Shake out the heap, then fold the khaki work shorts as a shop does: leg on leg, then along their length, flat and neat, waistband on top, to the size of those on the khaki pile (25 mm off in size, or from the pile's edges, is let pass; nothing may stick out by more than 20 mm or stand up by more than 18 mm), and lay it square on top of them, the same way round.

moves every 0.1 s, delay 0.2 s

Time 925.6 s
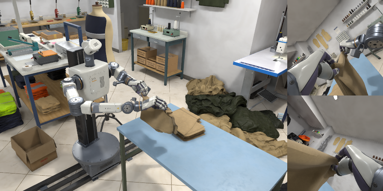C527 R532674555588548499548412499005t514537624i519556626m505556627r487550623l472550609e396677561 L500673593553570453447571547003t517461623i516441626m503444626r487451622l472449609e499708682

R510487505 L509488505
R507491503 L506491504
R503495501 L503495503
hold
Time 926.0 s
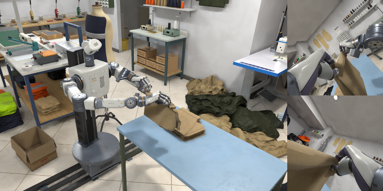C527 R537668558588548499548412499005t514537624i519556626m505556627r487550623l472550609e402672564 L504668596553570453447571547003t517461623i516441626m503444626r487451622l472449609e502704684

R500499500
hold
hold
hold
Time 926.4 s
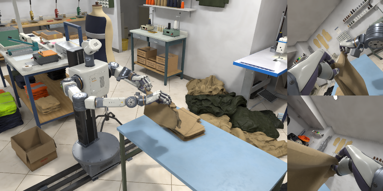C527 R537667558588548499548412499005t514537624i519556626m505556627r487550623l472550609e403671565 L505667596553570453447571547003t517461623i516441626m503444626r487451622l472449609e503703684

hold
hold
hold
hold
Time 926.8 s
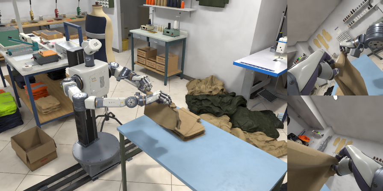C527 R537667558588548499548412499005t514537624i519556626m505556627r487550623l472550609e403671565 L505667596553570453447571547003t517461623i516441626m503444626r487451622l472449609e503703684

hold
hold
hold
hold
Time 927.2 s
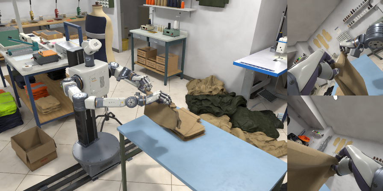C527 R537667558588548499548412499005t514537624i519556626m505556627r487550623l472550609e403671565 L505667596553570453447571547003t517461623i516441626m503444626r487451622l472449609e503703684

hold
hold
hold
hold
